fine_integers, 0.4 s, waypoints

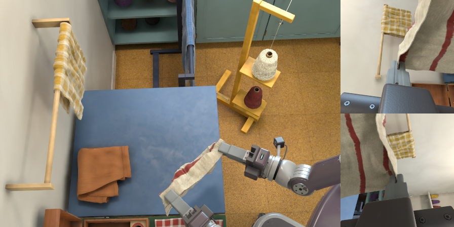R 475 -31 1240, 99 7 -13, 13 -4 99, 2. L 537 157 1243, 95 -28 -13, -12 5 -99, 2. Base. Camera 398 307 2246, 24 -33 -91, -87 -50 -5
47547,-3106,123993,13097,13312,12251,196,53656,15665,124328,-11323,15284,-13295,198,0,0,0

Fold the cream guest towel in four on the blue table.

44311,-2626,122463,15003,11346,10083,198,54881,13938,122778,-9809,17991,-14652,297,8,46,-2
